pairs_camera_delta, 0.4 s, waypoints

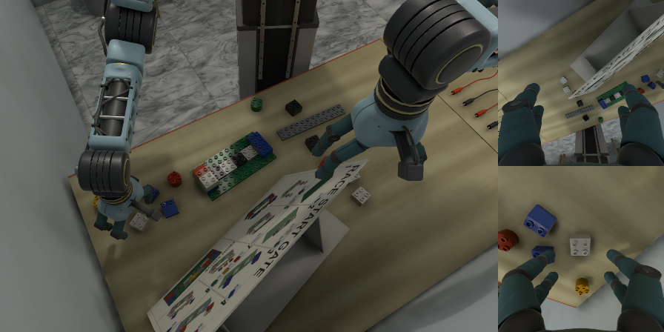R -257 100 792, -12 42 90, -46 78 -42, 72, tips 18 -44 131, 19 44 131, -19 44 131, -19 -43 131. L 168 -10 532, 0 48 88, -100 4 -2, 112, tips 19 66 131, 19 -66 131, -19 -66 131, -19 66 131. Base. Camera 792, 0 -48 -88

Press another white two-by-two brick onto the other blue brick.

R: position x=+1 y=+1 z=+2 rotation rx=-0.3 ry=-0.1 rz=+0.1 grip=-1 thumb thumb_x=+0 thumb_y=-1 thumb_z=+0 index index_x=+0 index_y=+0 index_z=+0 middle middle_x=+0 middle_y=+0 middle_z=+0 ring ring_x=+0 ring_y=+0 ring_z=+0 | L: position x=+0 y=+0 z=+0 rotation rx=-0.1 ry=-0.5 rz=-0.8 | base forward=+0 left=+0 turn_left=+0.0
